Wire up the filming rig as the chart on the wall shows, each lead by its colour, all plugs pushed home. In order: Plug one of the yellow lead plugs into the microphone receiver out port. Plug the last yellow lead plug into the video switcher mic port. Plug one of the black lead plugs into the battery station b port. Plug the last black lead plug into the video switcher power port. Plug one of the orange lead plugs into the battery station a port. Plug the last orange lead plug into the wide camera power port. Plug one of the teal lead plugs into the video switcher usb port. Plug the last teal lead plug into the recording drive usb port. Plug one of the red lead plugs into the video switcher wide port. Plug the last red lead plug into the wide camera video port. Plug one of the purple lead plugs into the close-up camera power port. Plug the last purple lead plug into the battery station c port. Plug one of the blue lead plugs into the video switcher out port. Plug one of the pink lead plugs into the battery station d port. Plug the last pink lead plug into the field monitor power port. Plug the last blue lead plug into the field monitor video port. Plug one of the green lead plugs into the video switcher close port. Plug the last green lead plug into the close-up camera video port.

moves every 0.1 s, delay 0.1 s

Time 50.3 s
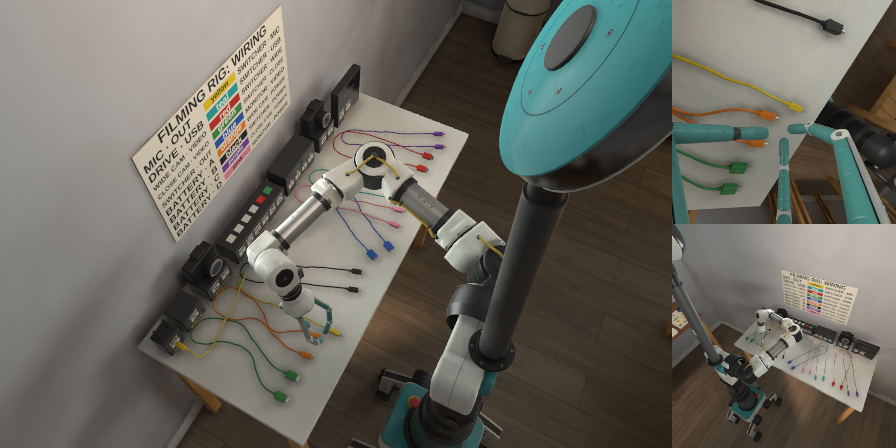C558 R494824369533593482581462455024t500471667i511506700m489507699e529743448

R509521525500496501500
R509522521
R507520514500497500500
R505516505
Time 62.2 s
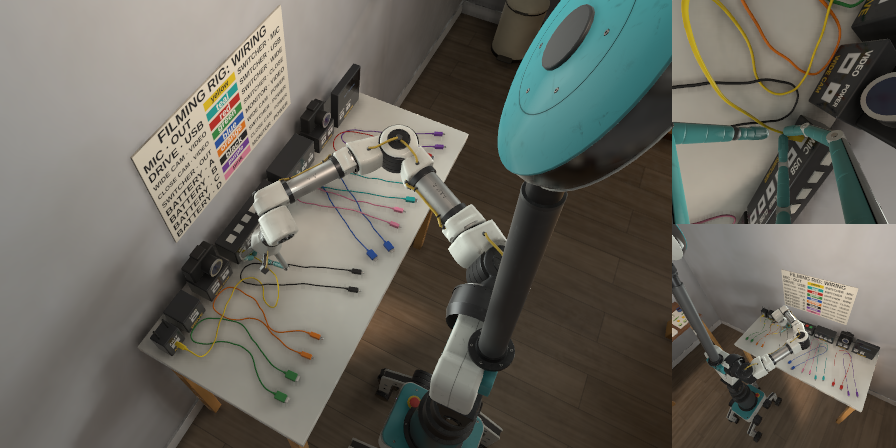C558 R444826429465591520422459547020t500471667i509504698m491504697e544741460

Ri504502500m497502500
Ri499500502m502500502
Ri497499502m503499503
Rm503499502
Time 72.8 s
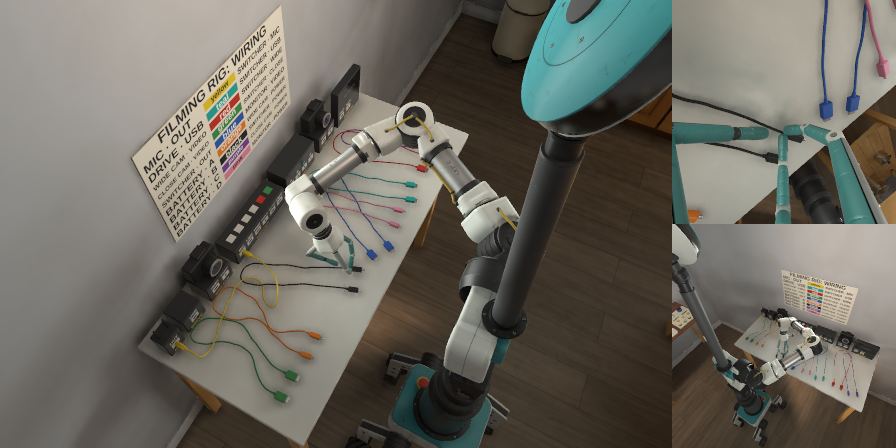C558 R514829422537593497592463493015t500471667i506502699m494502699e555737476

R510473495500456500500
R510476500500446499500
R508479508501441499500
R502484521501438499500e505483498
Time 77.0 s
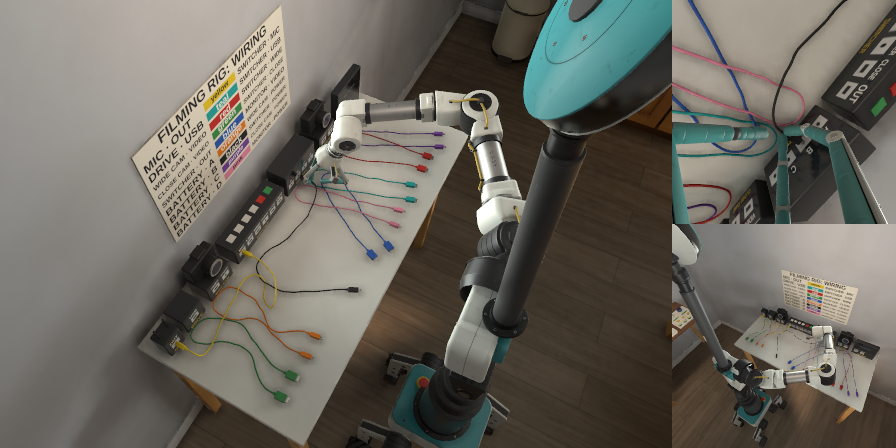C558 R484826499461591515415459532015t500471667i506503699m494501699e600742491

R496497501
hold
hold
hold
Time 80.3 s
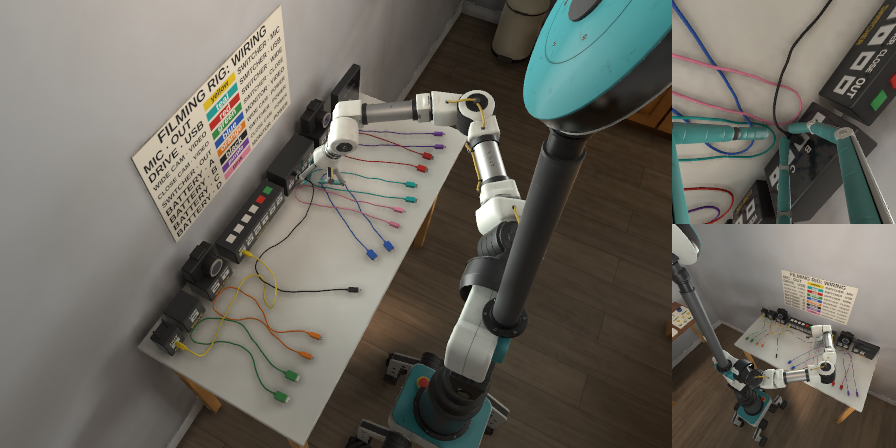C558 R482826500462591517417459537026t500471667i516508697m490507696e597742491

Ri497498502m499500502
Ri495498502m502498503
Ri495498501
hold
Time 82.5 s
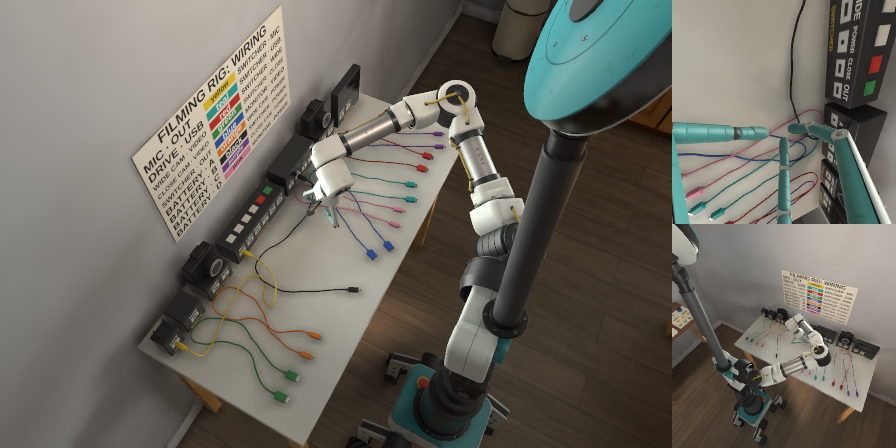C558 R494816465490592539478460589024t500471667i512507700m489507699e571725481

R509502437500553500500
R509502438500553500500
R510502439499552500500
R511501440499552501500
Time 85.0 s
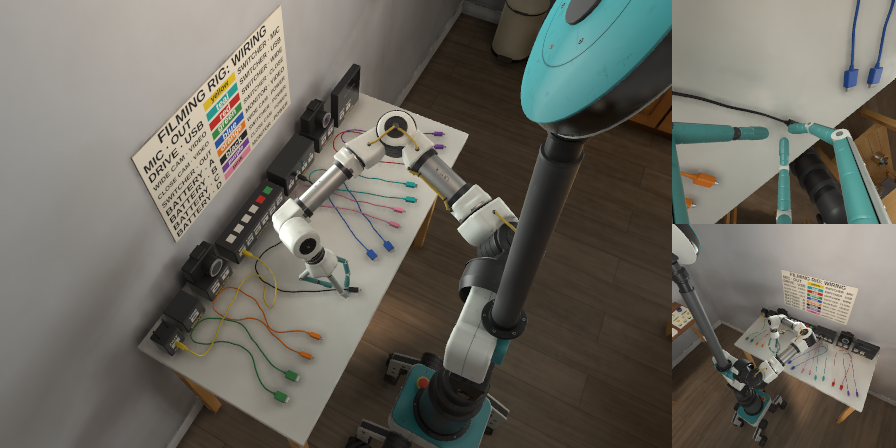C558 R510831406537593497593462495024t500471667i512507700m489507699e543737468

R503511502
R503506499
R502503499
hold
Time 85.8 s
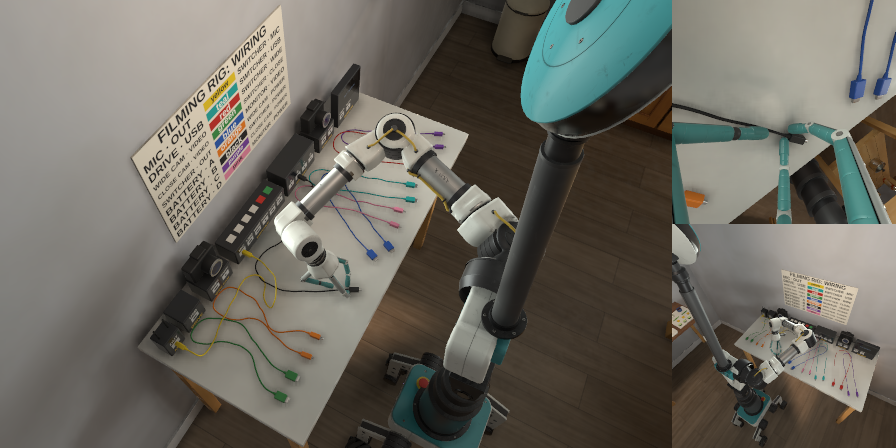C558 R511835407538593499593462496024t500471667i512507700m489507699e543739468

hold
hold
Ri490496497m509495497
Ri486494496m513494496
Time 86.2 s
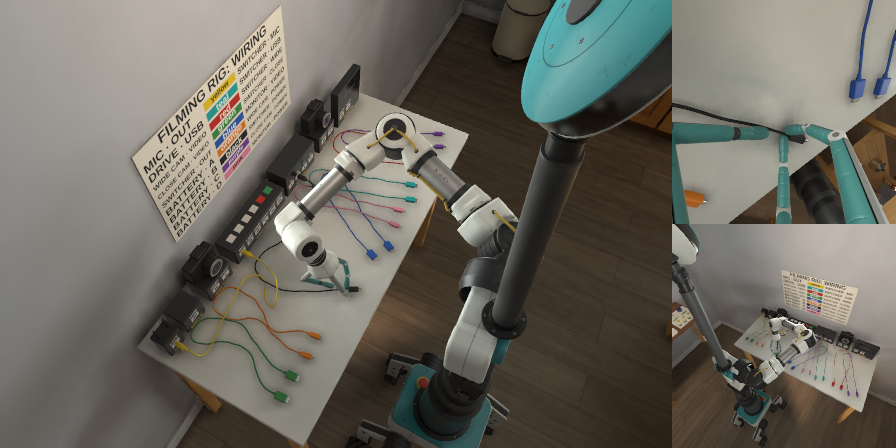C558 R511835407538593499593462496018t500471667i508503699m492504699e543739468

Ri482493494m517493494
Ri481494493m519493493
Ri478494491m521494492
Ri477496491m523496491
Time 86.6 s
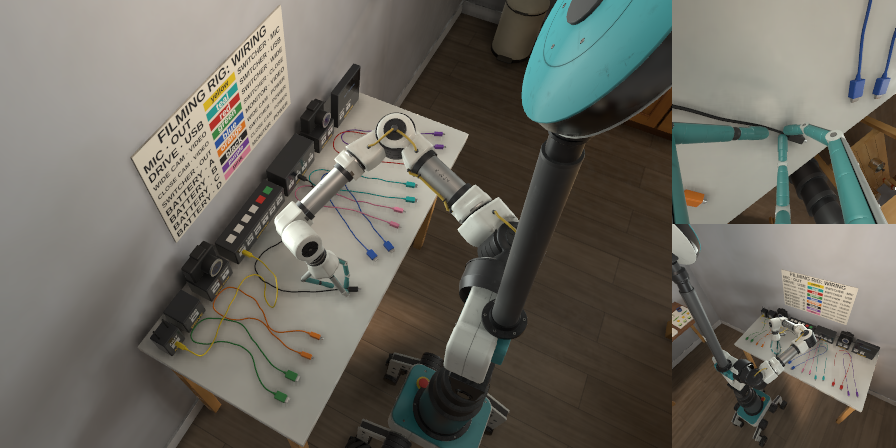C558 R511834407538593499593462496015t500471667i507501699m493501699e543739468

hold
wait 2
R500499498
R500497498
R500495498
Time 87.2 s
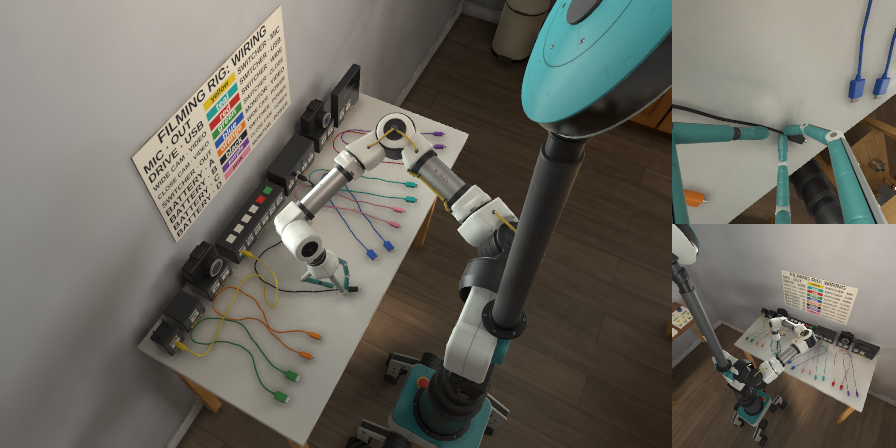C558 R511834407538593499593462496015t500471667i507501699m493502699e543739468

R501489499500498500500
R502483499500495500500
R503477498500487500500e500484496
R505474496500477500500
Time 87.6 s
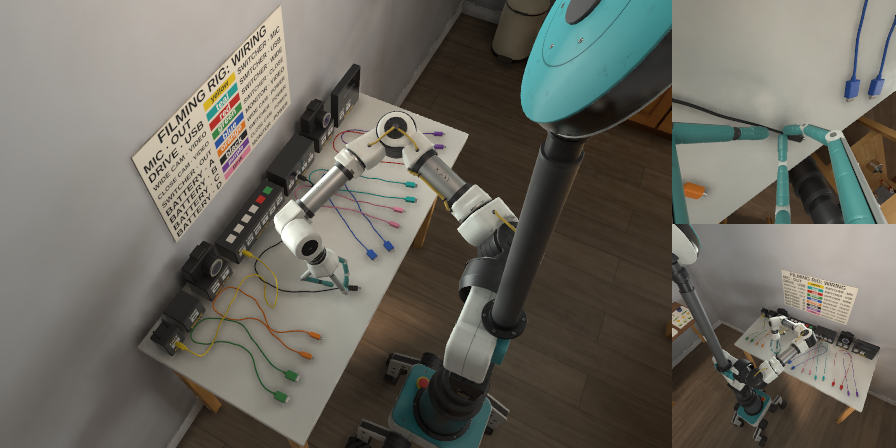C558 R511830407538593500593462501015t500471667i506501699m493501699e543736467

R508472495500462500500
R511473495500450500500
R511476497500441500500
R511480500501436500500e495480488
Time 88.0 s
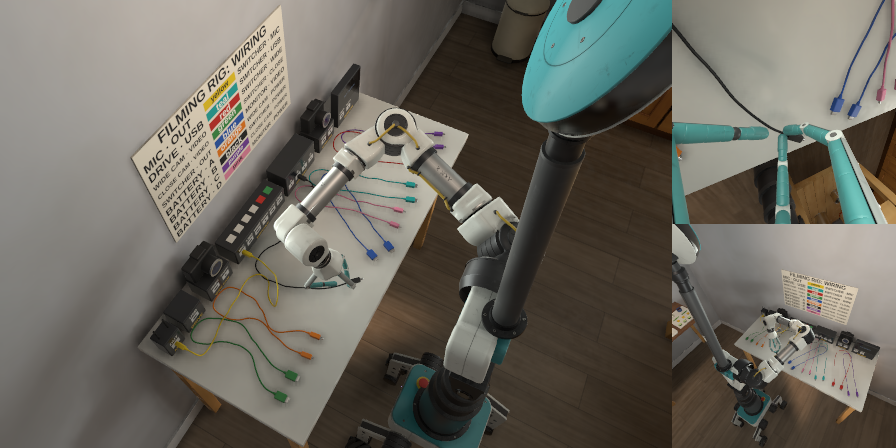C558 R514822407533593517582463544015t500471667i506501699m493501699e541730463

R504485506501434500500e501481494
R494490514501433500500e507484500
R480494525501433499500
R467497535501432499500
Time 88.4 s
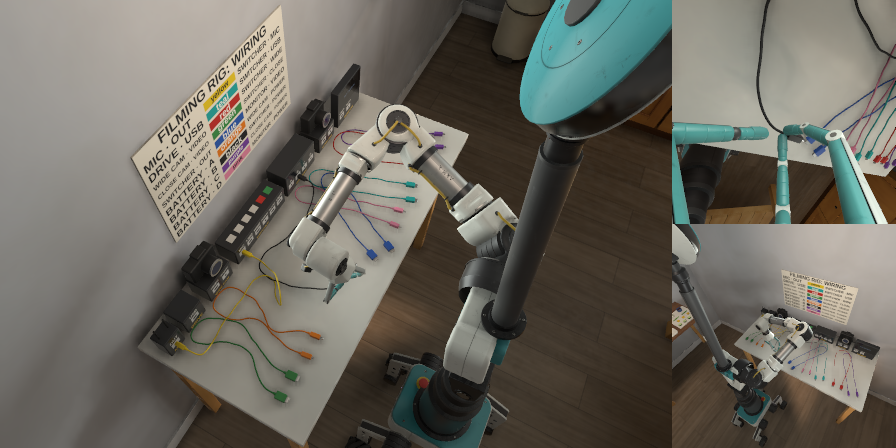C558 R511819412512593535531463587015t500471667i506501699m493501699e542724462

R456499545501432500500e536499530
R450500552501432500500e548503538
R448500556501433500500e556508541
R448501557501435500500e558516541
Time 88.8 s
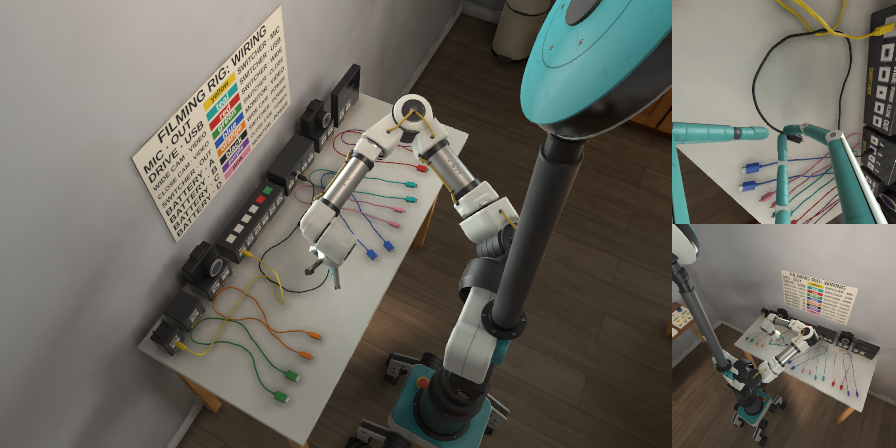C558 R495819428485593534464463586015t500471667i506502699m494501699e554724472

R450503554501442501500e553519535
R454506548501451501500
R462509537501465501500
R470511527501477501500
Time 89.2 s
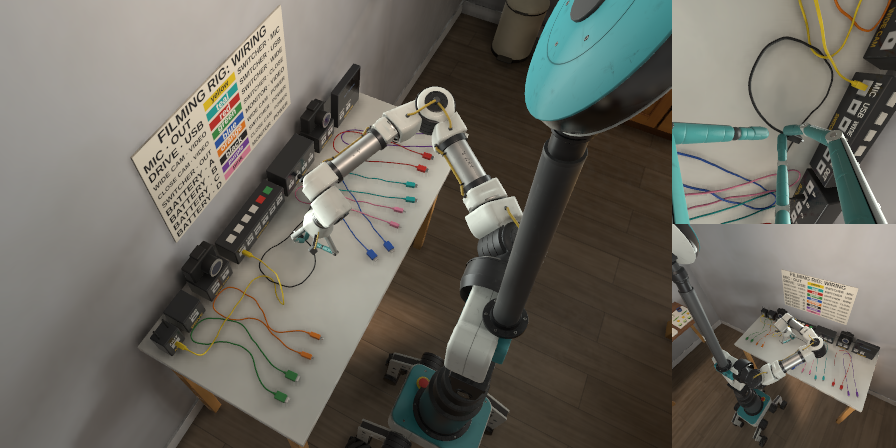C558 R480820442470593522426463556015t500471667i506502699m494500699e566729480

R479510516501488501500
R486507509
hold
hold
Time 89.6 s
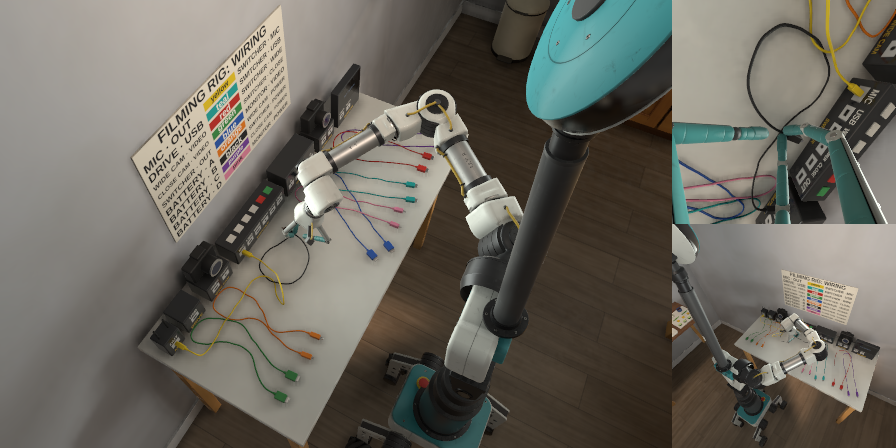C558 R472824447467593518418462544015t500471667i506502699m494500699e568733482

hold
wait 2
R496500502501499501500
R491500505501497502500
R487501508501496502500
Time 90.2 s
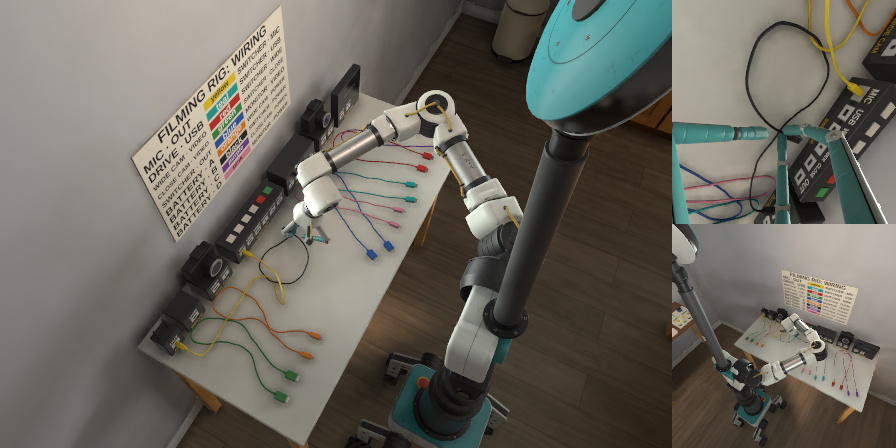C558 R471824448466592518419462543015t500471667i506502699m494500699e568734482

R485501509501496502500
R485501510501496502500
R485500509502496503500
R485500510502496503500
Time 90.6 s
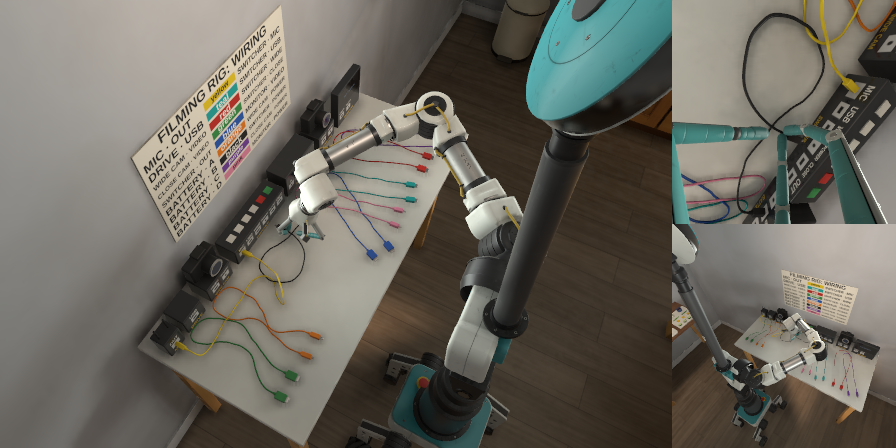C558 R467825451464592517418460540015t500471667i506502699m494500699e567735482

R486500509502496503500
R489500507
R492501505
R495500503
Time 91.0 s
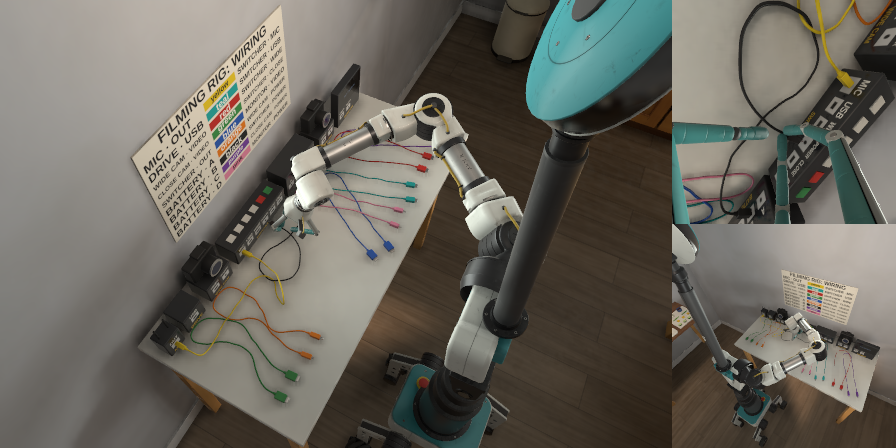C558 R462825454460590517417457535015t500471667i506502699m494500699e567736482

R496500502
R497500501
R498500500
R498499500
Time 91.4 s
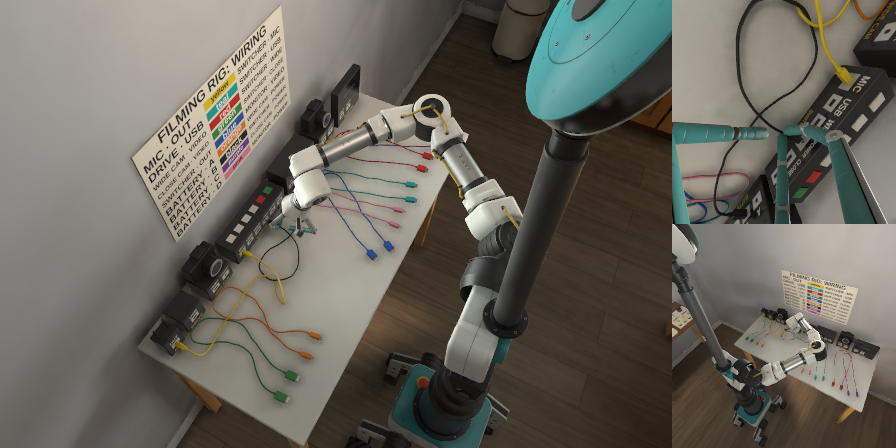C558 R461826455460590517417457535015t500471667i506502699m494500699e566737482

R497499500
R497498500
R497498500
hold
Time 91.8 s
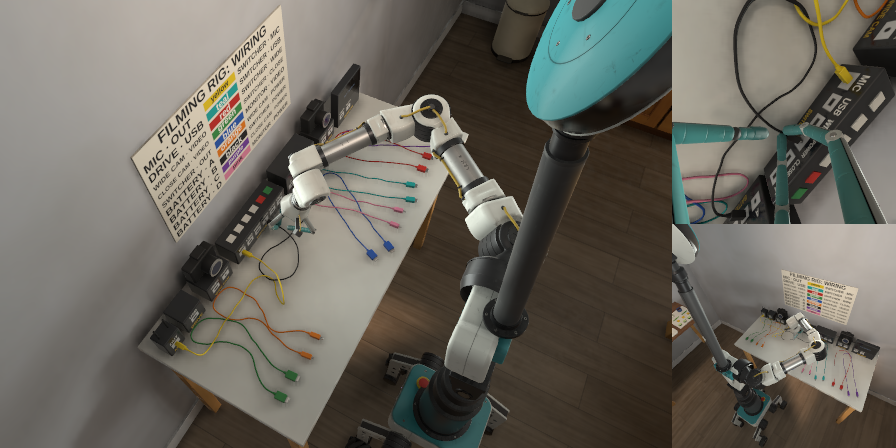C558 R460826456460590517417457535015t500471667i506501699m494499699e566737482

R498499500
hold
hold
R497498501
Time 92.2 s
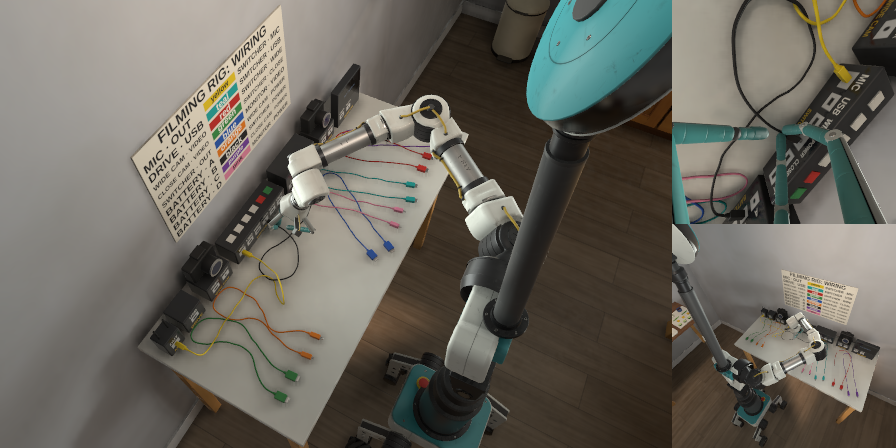C558 R459826456460590517417457535015t500471667i506500699m494498699e565737482

R495498502
R493498502
R492498502500500500500
R492498503
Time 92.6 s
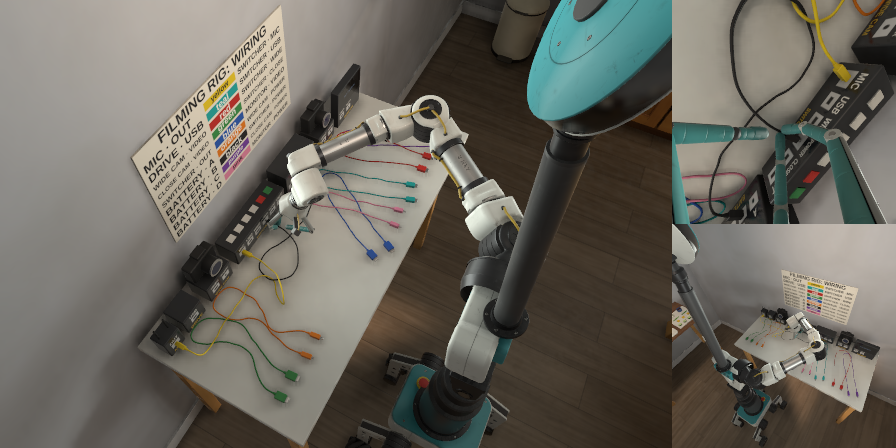C558 R459826456460590517417457535016t500471667i506498699m494496698e565737481

R491498504
R491498504
R490498504501501501500
R489497505i493514500m505516501
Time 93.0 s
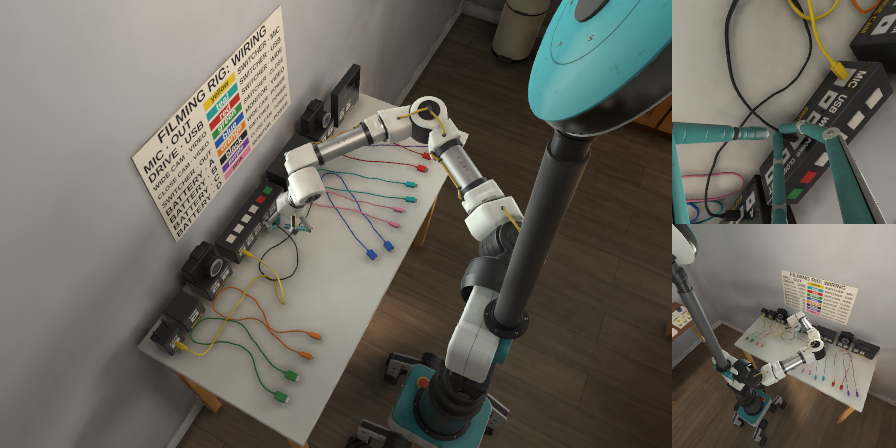C558 R457825457461591517417458536020t500471667i507493697m494491697e563738481

R489497505i494515500m502517502
Ri495516500m501518502
Ri495516501m500519503
R497498501i496516502m499519504e502497501
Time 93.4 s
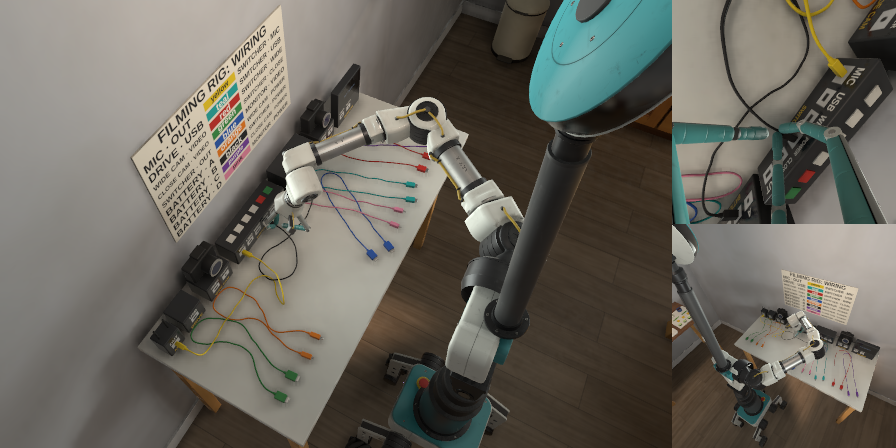C558 R456825457462591517417458536019t500471667i507494696m493492696e562738480

R502499499i496516504m498520506
R506500497
R507500496
R506501497
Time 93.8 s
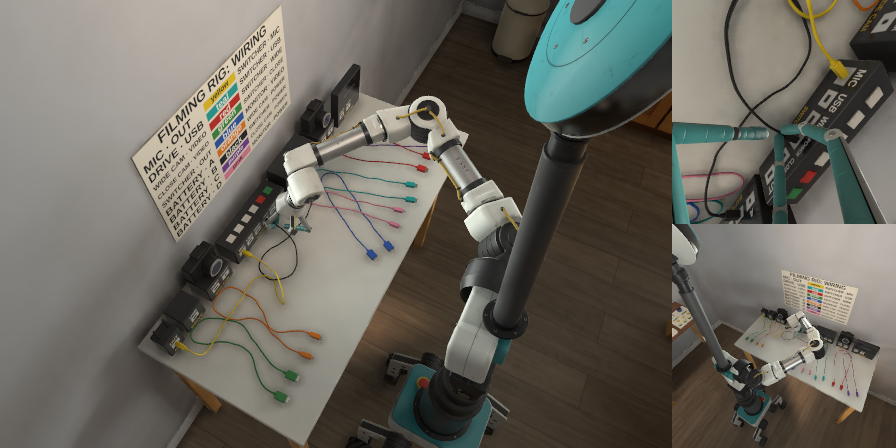C558 R457826457461590518417457536016t500471667i506499699m491498699e563737481

R504500498i496500497m511503496
R502500499i494497495m517501493
Ri493494494m520499492
Ri488493494m522498492
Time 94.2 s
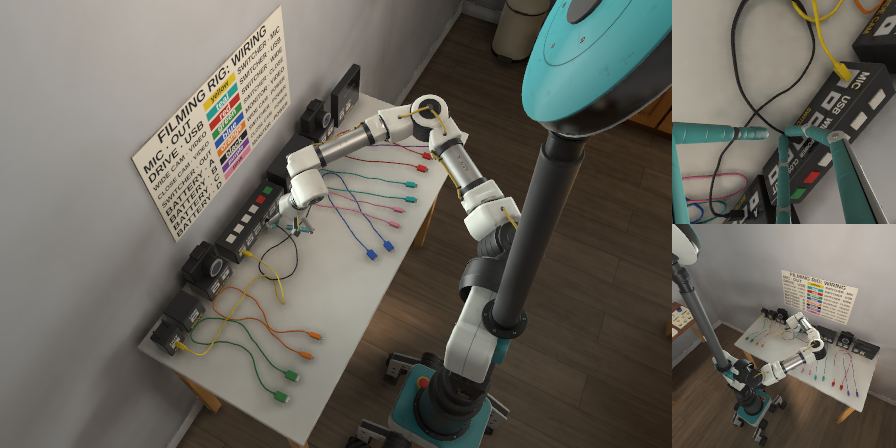C558 R459826456460590518418456536016t500471667i507504698m494503698e565736481

Ri483491493m522498492
Ri483492494m521497492
hold
Ri507504500m490506500
Ri509505499m491505499
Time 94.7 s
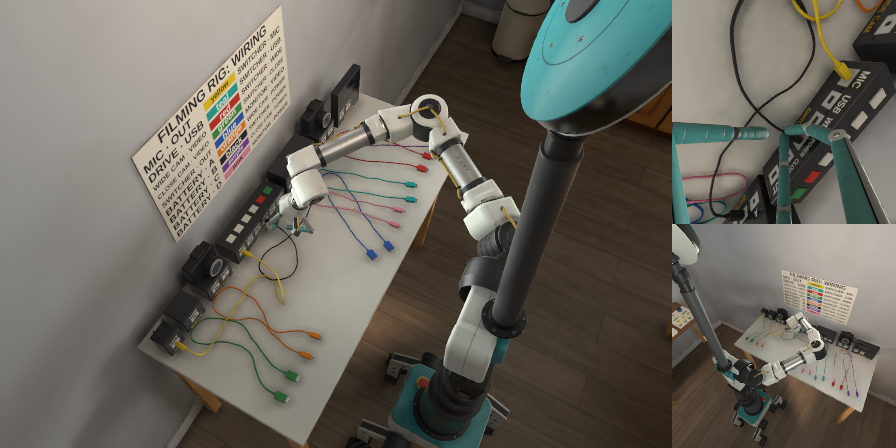C558 R459826456460590518418456536016t500471667i508503698m496502698e565736481

Ri509504498m492505498
Ri503501500m493504500
Ri497499501m500500501
Ri495499502m502499503
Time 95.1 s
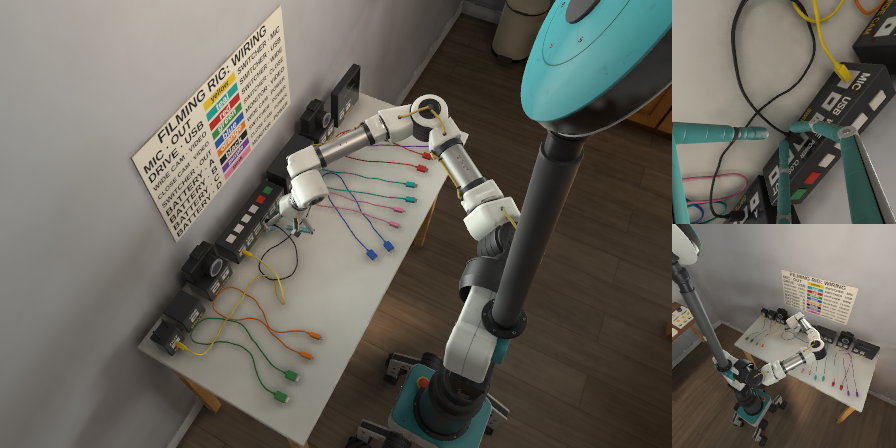C558 R459826456460590518417456536029t500471667i517508697m486508696e565736481

Rm504498502
hold
hold
hold
R501497498
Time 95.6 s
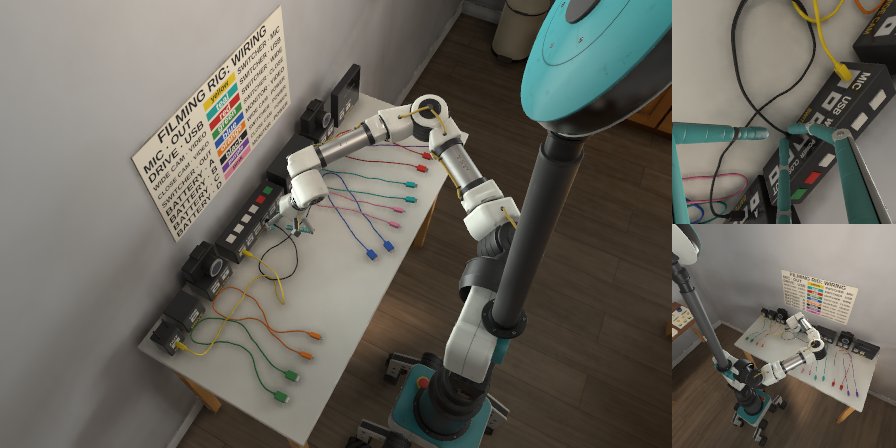C558 R459826456460590518418456536024t500471667i512507699m488507699e565736481

R502495497
R505489496
R507483494499501500500
R511477489499505500500
R513475481499510500500
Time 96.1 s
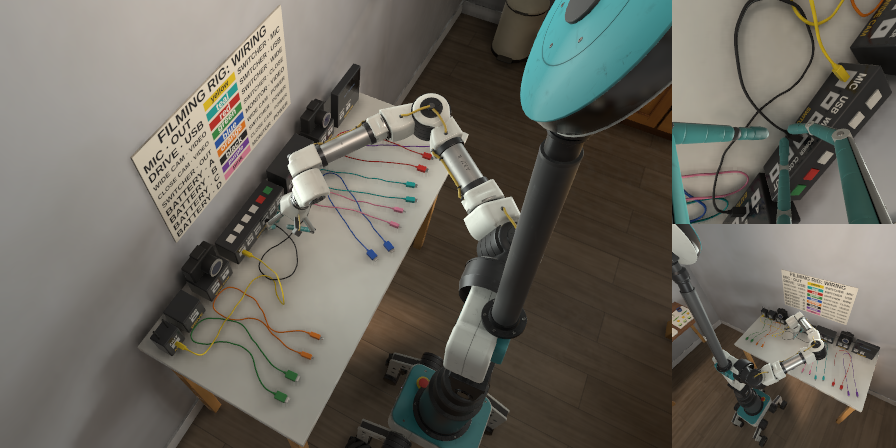C558 R460823455460590518418456537024t500471667i512507699m489507699e566735482

R513477471500520499500i500500501
R511482461500529499500
R509488452500539499500e452479467
R507494447500545499500e442481457
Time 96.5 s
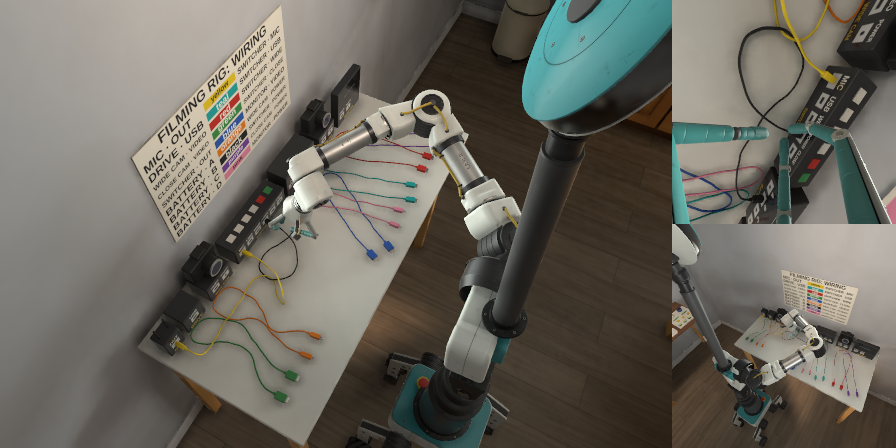C558 R465816447466590525428457554024t500471667i512507700m489507699e558728476

R506497444500550499500
R505499444500552499500
R504500445500552499500
R504501446499552500500
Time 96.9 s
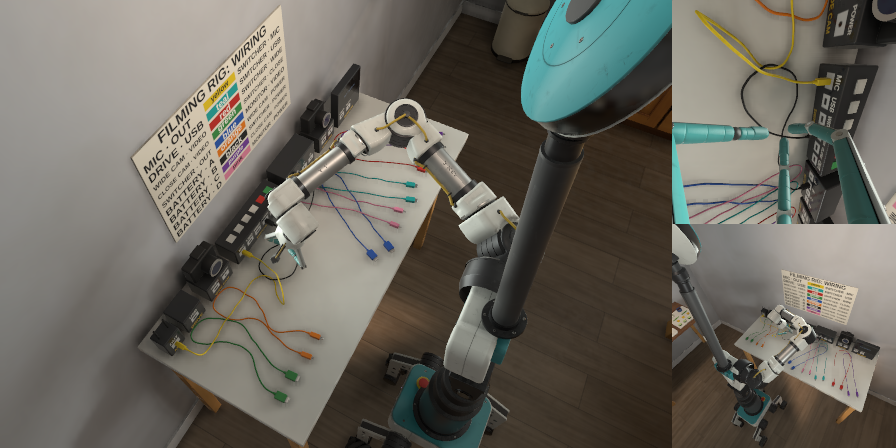C558 R468816431485591538465459584024t500471667i512507700m489507699e539725459

R504501447499552500500
R505501448499552500500
R505501449500552500500
R505502450500552500500
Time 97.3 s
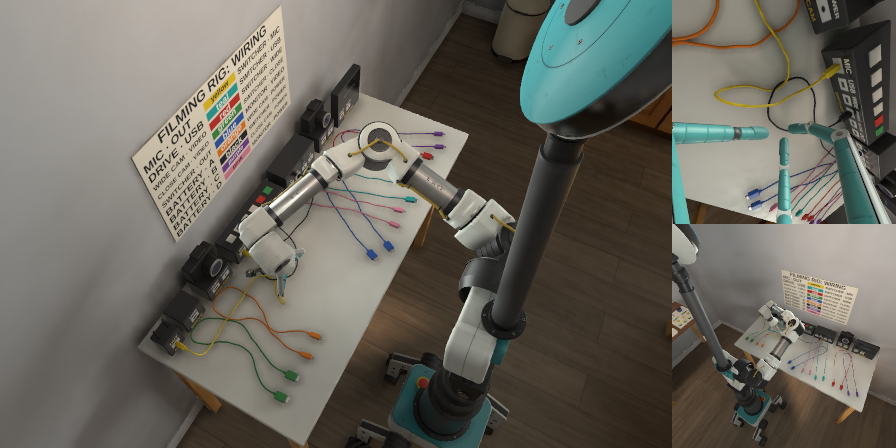C558 R470816416505591540510460591024t500471667i512507700m489507699e528728448

R505501451500552501500
R506502452500552501500e482518473
R507501453500552501500e487515479
R508502454499552501500
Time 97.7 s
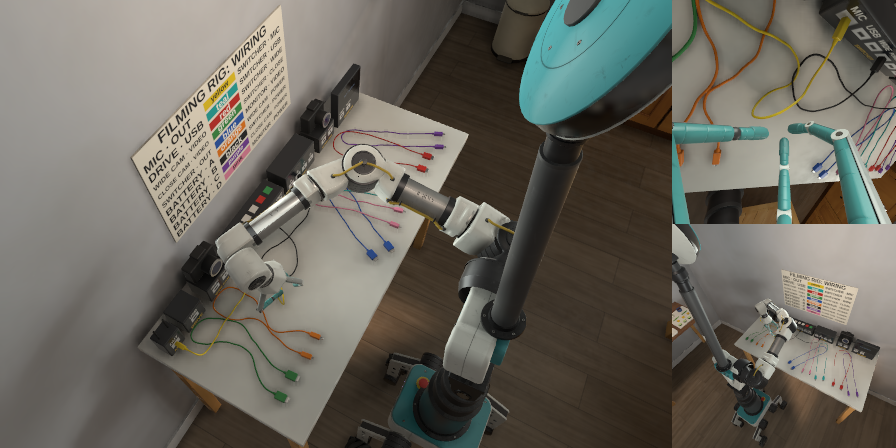C558 R473817398528592529563460566024t500471667i512507700m489507699e519735434

R509503454499552501500
R510505455499552501500
R510507455500552501500
R511508456500552501500
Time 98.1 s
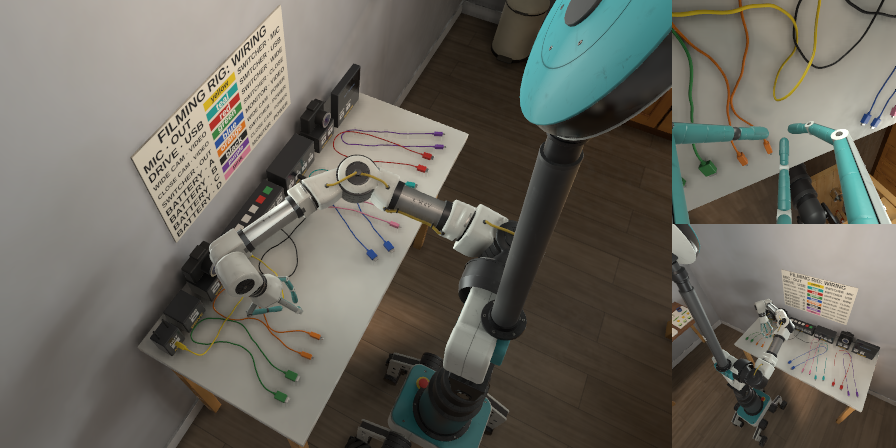C558 R476818384537592511588461528024t500471667i512507700m489507699e517738433

R511509459500548500500
R511509463500543500500
R509507471500533500500
R507505479500524500500
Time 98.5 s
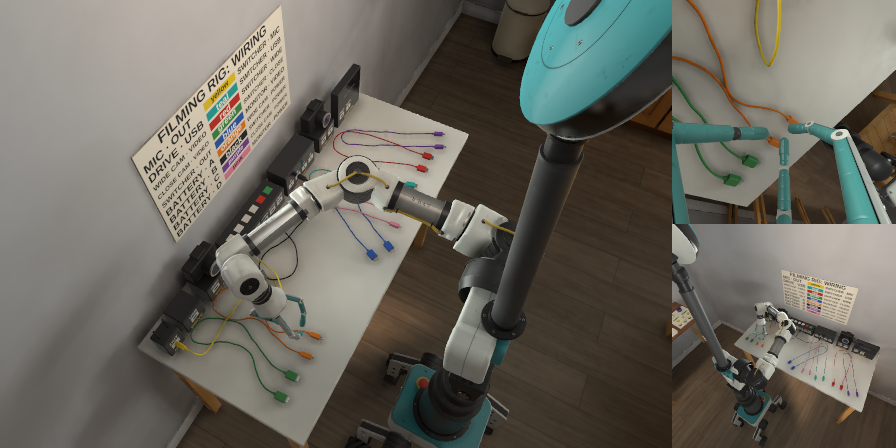C558 R480822369537592489589462474024t500471667i512507700m489507699e519743437

R504502487500514500500
hold
hold
hold
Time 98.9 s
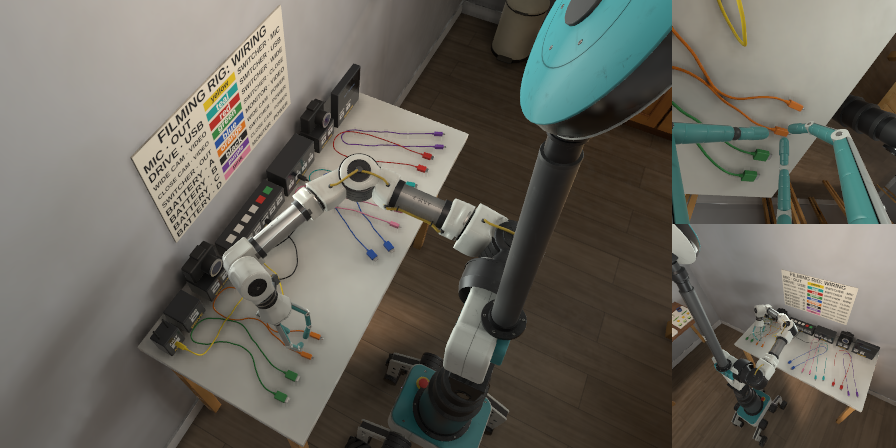C558 R481823364534592484583462460024t500471667i512507700m489507699e519743438

hold
R502504505500499501500
R504509512500498501500
R506517522500496501500
R507522527500495500500
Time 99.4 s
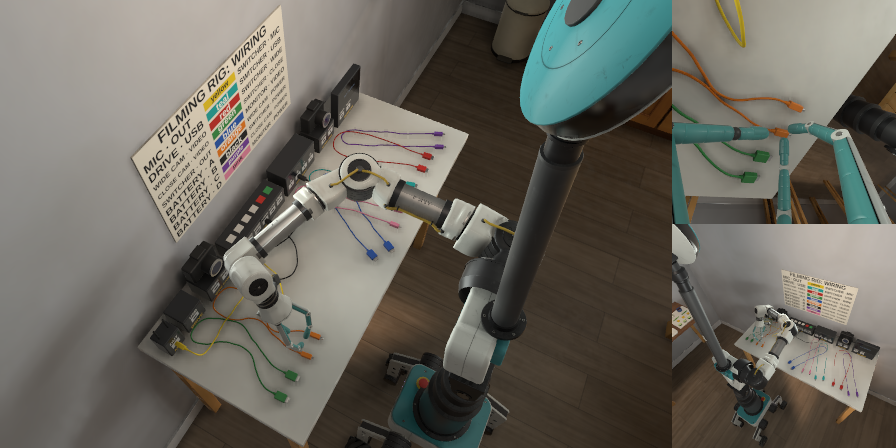C558 R482825366534593484584463461024t500471667i512507700m489507699e520744441

R506523524500495500500
R505521516
R504516507
R504512501
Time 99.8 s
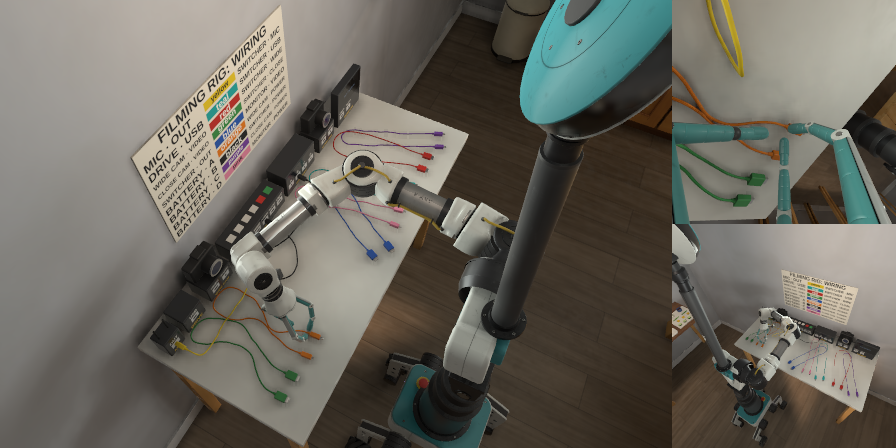C558 R483832374535593485586462465024t500471667i512507700m489507699e522748445

R503508499
hold
hold
hold
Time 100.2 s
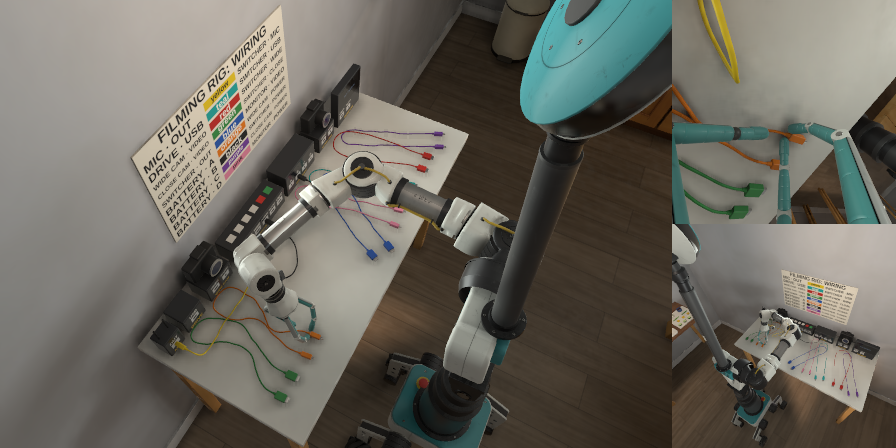C558 R484835374535593486586462465024t500471667i511507700m489507699e522749445

Ri499500499
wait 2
Ri492495499m508495499
hold
R501499499m507496499
Ri490495497m511494497
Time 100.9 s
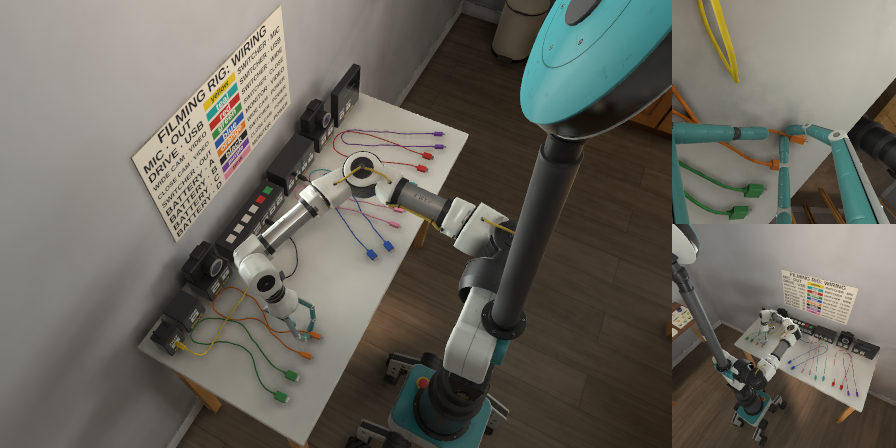C558 R484835374535593485586462465018t500471667i508504699m492504699e522749445

Ri486493495m515492495
Ri482492493m519491492
Ri480493492m521492491
Ri478495491m521494491
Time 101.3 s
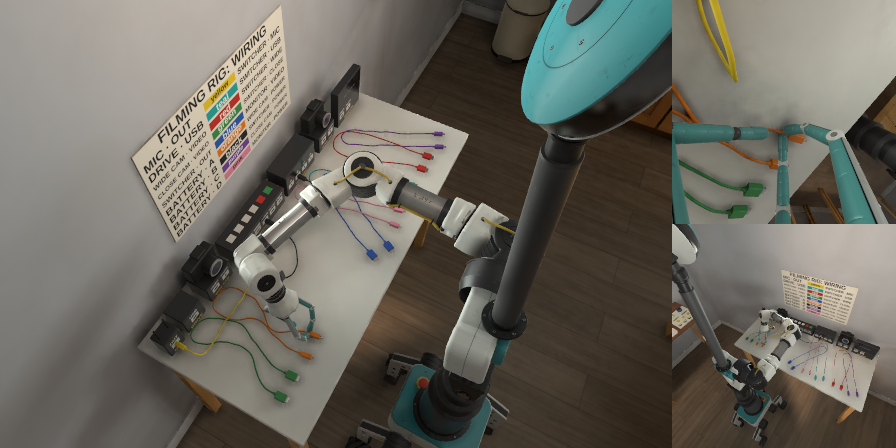C558 R485834374535593485586462465015t500471667i507501699m493501699e522749445

Ri476497491m523496491
R500501499
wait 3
R500500499
R500498499
R500495499
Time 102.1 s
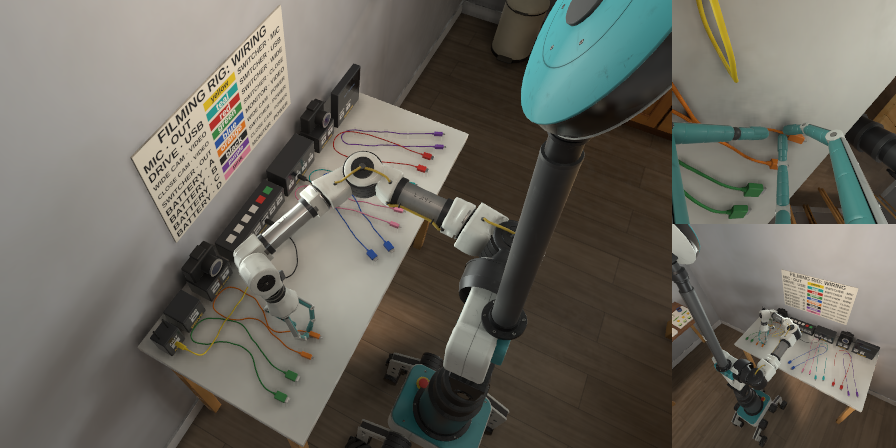C558 R484834374535593485586462465015t500471667i507501699m494501699e522749445

R501489501500498500500e501490500
R502483504500495500500e501487500
R505476514501486500500e503484502
R508473525501476500500e505484505
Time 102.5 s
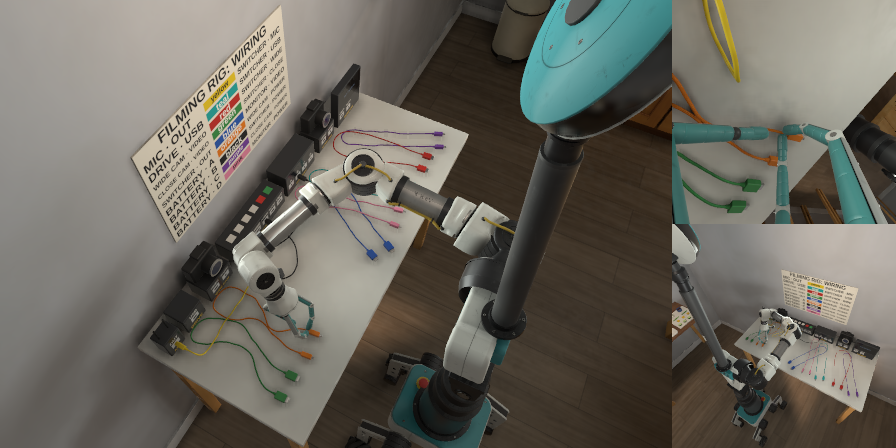C558 R485830376535593487588463470015t500471667i506501699m493501699e523745445

R513472542501466500500e510482512
R517474555501460500500e515479518
R520479567501460499500
R523484575501463499500
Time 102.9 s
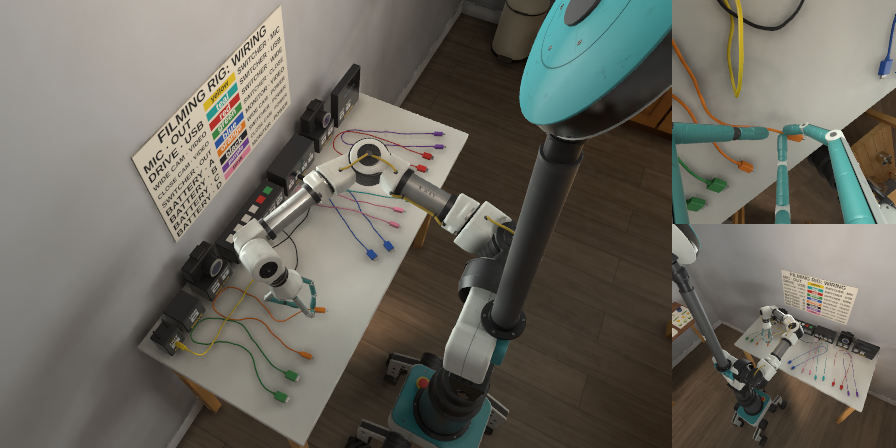C558 R489822392537593502593463506015t500471667i506501699m493501699e527739451

R524490579501470499500
R525493582500476499500
R525495583501480499500
R525497583501482499500
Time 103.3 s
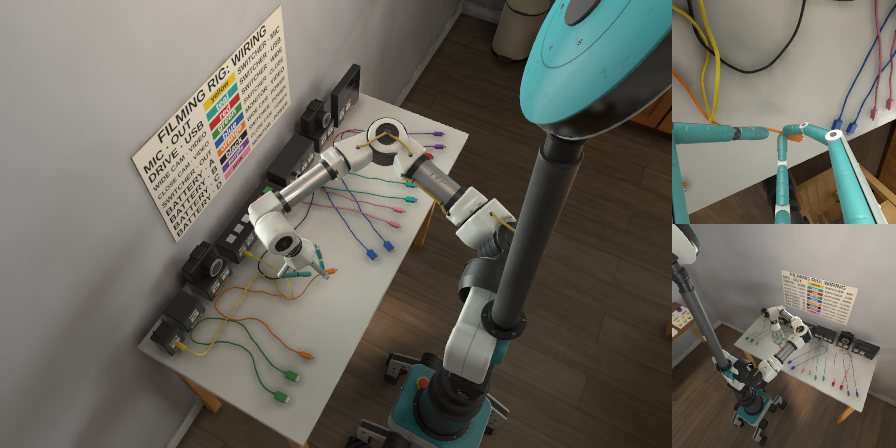C558 R497820419535593513587463533015t500471667i506501699m493501699e540736465

R525497583501482500500e552494539
R525497583501482500500e552494535
R525496582501481500500e553496532
R525496579501480499500e552497528
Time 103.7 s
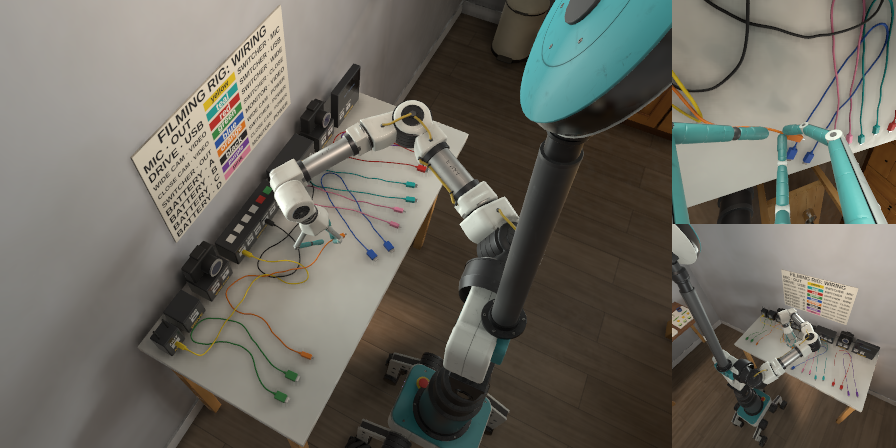C558 R504819447531593520579463549015t500471667i506501699m493500699e557734477

R524496570501474499500e551496524
R523496559501467500500
R521496543501456500500
R517496530501447500500
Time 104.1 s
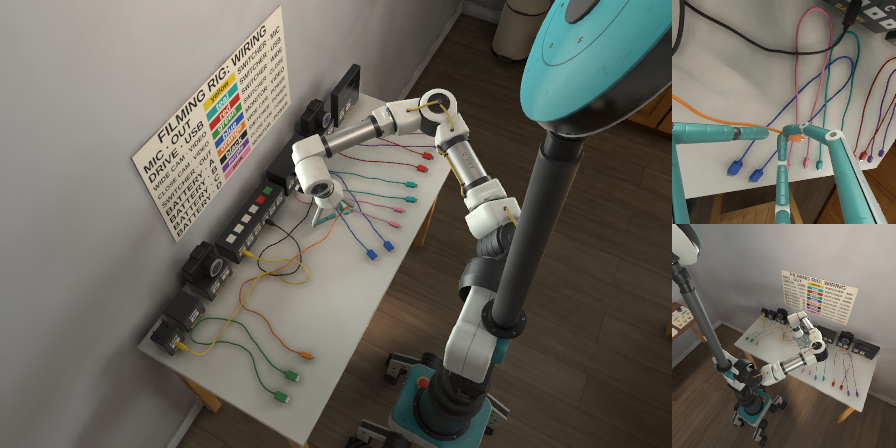C558 R511818469523593529558463573015t500471667i506501699m493500699e574732484

R511497520501439499500
R502498514501435499500e549503512
R490499512501433499500e546506510
R478499512501432499500e542508508
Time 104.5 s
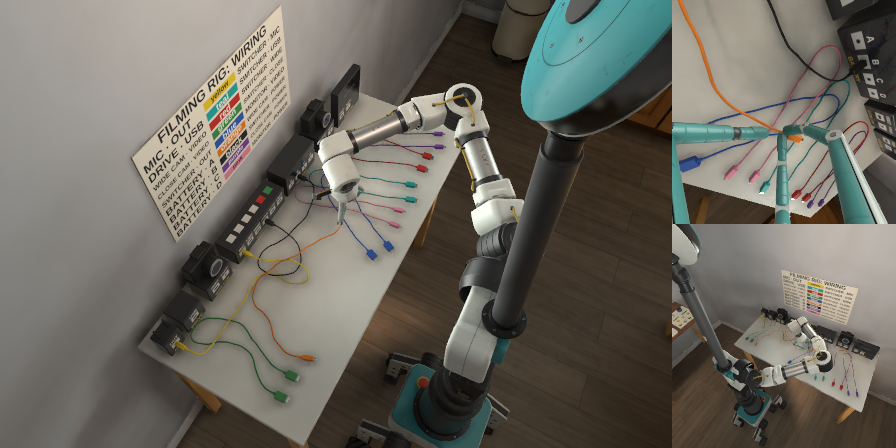C558 R511818475499593538499462593015t500471667i506501699m493500699e589733488

R468500513501432500500e538512507
R461501515501434500500e531514506
R459504516500441500500e519514504
R460507516500451500500
